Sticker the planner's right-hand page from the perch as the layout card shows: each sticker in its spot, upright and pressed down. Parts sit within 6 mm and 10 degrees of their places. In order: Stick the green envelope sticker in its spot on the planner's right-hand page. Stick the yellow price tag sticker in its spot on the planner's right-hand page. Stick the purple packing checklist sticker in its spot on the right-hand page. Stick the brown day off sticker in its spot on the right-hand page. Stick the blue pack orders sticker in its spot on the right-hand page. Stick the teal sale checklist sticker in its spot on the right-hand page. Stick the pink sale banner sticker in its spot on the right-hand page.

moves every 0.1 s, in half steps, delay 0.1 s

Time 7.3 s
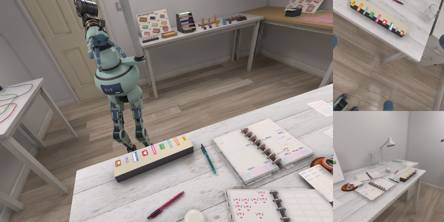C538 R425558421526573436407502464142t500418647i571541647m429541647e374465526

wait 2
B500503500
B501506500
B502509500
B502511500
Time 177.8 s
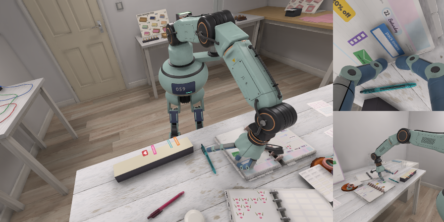C538 R549642341477596515431495428079t500490648i517510646m402557627e538539402

Ri507500502
Ri509500502
R500502500i510500502
Ri511500502
R502502500i512501501
R504502501
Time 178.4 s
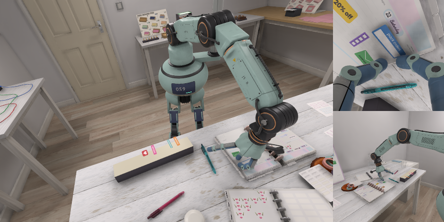C538 R549642341477596515431495428080t500490648i519510647m402557627e538539402

hold
R504504501i505501503
Ri501501503
Ri496499503
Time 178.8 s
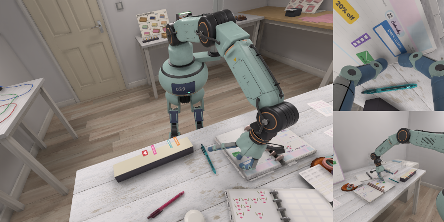C538 R550642341477596515431495428082t500490648i521511646m402557627e538538402

R500504500i495499502
Ri494498501
R498504502i495499499
R496496501i499500498
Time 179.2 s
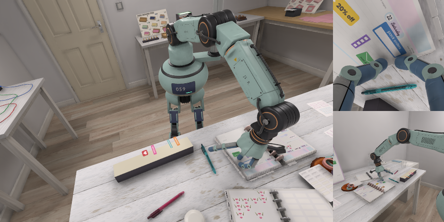C538 R550642341477596515431495428078t500490648i515509648m402557627e538538402

R498486502500502500500i505502498
R502474500496510499500i505501499
R506472499492518498500
R508482500490528498500i501500501
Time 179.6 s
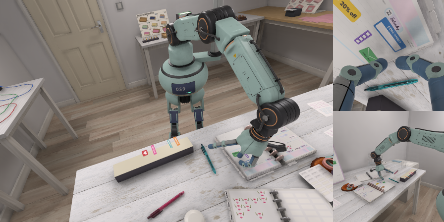C538 R550639341479597514428494431080t500490648i517510646m402557627e538536403

R510494500488536497500
R510500500488538497500
R510500502488538497500
R510500502488538497500
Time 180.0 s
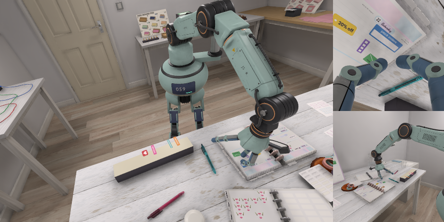C538 R553637341484598511412491453080t500490648i518510647m402557627e537531404

R510500500488538497500
R510498500489538495500
R510498500489536495500
R508500502491538496500
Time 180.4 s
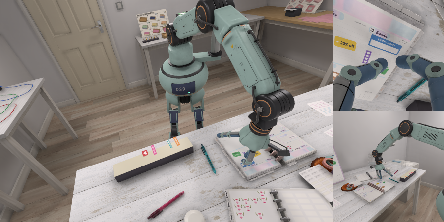C538 R555637341489599506402490481080t500490648i518510647m402557627e537527405

R510500502491538494500
R510500500491538494500
R508500500491538494500
R508500502493530494500
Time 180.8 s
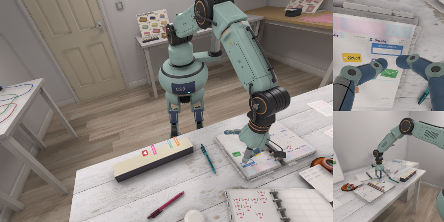C538 R557637341494600502401494511080t500490648i518510647m402557627e536524406

R506500501495522495500
R502500500498512498500
R500500498
hold
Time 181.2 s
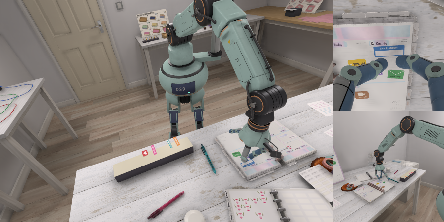C538 R558637341497600499403497525080t500490648i518510647m402557627e536522407

hold
R489508494498506508500
R480516487494510517500
R477522483493512521500
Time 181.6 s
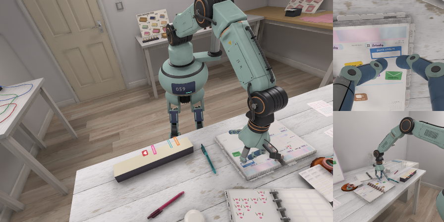C538 R557638340493600499404494528080t500490648i518510647m402557627e536523406

R479522483494512519500
R488522491495508511500
R500520500
R511512505500500502500
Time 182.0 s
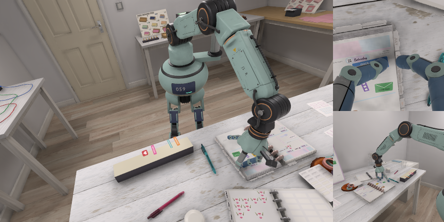C538 R553643337483598496408485535079t500491648i518510647m402557627e538529405

R518510510
R524508511
R526506512
R526504510
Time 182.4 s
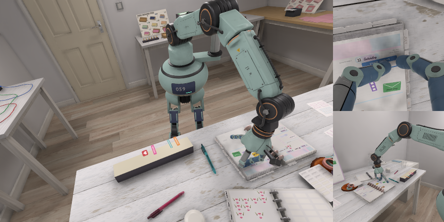C538 R557643339482598496408484535076t500496646i518510647m402557627e540530405

R523504509
R515504505
hold
hold
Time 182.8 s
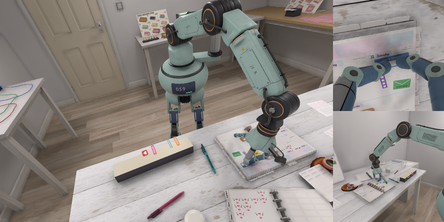C538 R561643340482598496408484535076t500495646i518510647m402557627e543530406

hold
R494506499
R486508497
R481508494
R477510493
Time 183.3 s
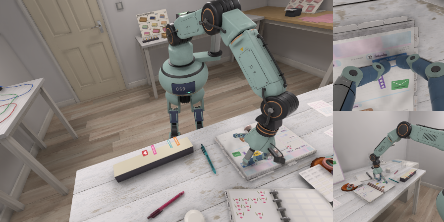C538 R560643340482598496408485535077t500494646i518510647m402557627e542530406

R475510492
R477510493
R477510493
R479510495
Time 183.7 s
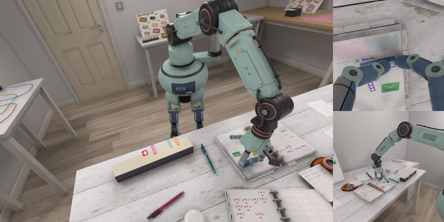C538 R555643338482598496408485535077t500494646i518510647m402557627e540530405

R484510497
hold
hold
hold
R493484503500496500500
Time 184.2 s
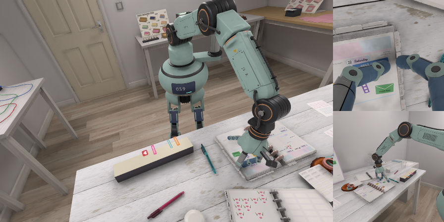C538 R553643337482598496408485535077t500494646i518510647m402557627e538530405

R489458506498488502500
R479440510494472501500
R469438520492456500500
R460446524490450500500
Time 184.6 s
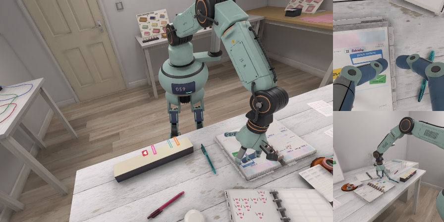C538 R551636338482598491404485525080t500490648i518510647m402557627e536520407

R454456523490450500500
R447464525490452500500
R447472527489452502500
R440478530489452502500
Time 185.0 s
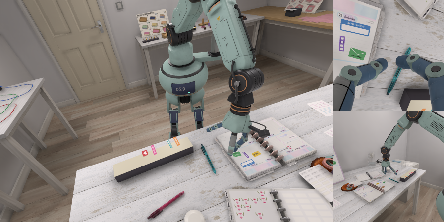C538 R541626343488597478402486489080t500490648i518510647m402557627e529503415

R436484531489454502500
R433488534489454504500
R426494539487454505500
R415498543485452505500
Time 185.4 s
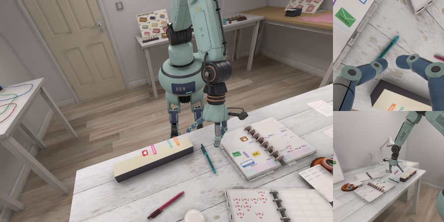C538 R527621350497594466412481456080t500490648i518510647m402557627e519493422

R405500551483448504500
R402502554480450506500
R398506553476454507500
R401512552474458507500
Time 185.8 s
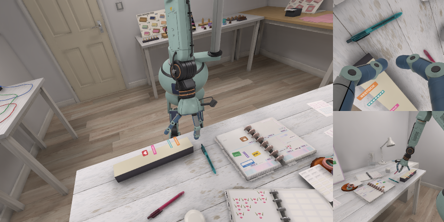C538 R508621360508589454435470430080t500490648i518510647m402557627e505487427

R405520551472462506500
R412526546470466506500
R421534542472472504500
R442534530479480504500
